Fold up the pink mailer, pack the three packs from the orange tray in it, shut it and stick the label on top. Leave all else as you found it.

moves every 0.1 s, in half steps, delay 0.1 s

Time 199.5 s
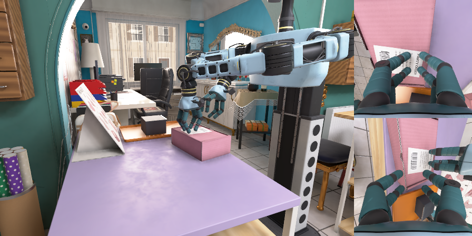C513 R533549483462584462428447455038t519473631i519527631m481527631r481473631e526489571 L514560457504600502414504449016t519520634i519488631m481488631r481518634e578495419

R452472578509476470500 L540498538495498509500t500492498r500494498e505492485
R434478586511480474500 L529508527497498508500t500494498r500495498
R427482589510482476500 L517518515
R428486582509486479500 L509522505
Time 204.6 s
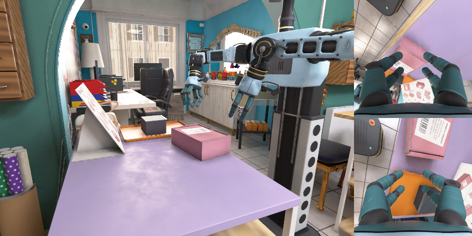C513 R516544505487593466427468439038t519473631i519527631m481527631r481473631e542483597 L552539425474594524460513409040t518528631i519472631m481472631r481528631e633489374

L508492492
hold
hold
hold
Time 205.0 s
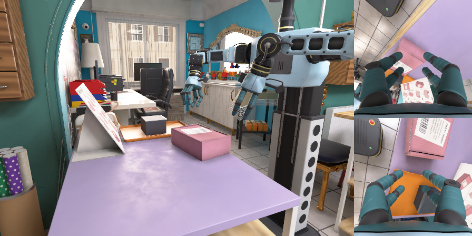C513 R516544505487593466427468439038t519473631i519527631m481527631r481473631e542483597 L553538424475594524460513409040t518528631i519472631m481472631r481528631e635488374

hold
hold
hold
hold
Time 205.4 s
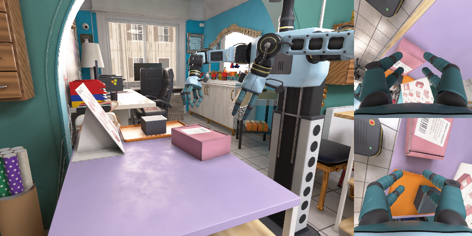C513 R516544505487593466427468439038t519473631i519527631m481527631r481473631e542483597 L553538424475594524460513409040t518528631i519472631m481472631r481528631e634488374

hold
hold
hold
hold
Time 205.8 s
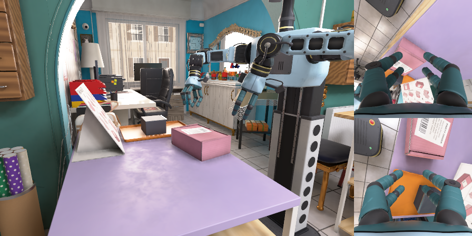C513 R516544505487593466427468439038t519473631i519527631m481527631r481473631e542483597 L553538424475594524460513409040t518528631i519472631m481472631r481528631e634488374

done
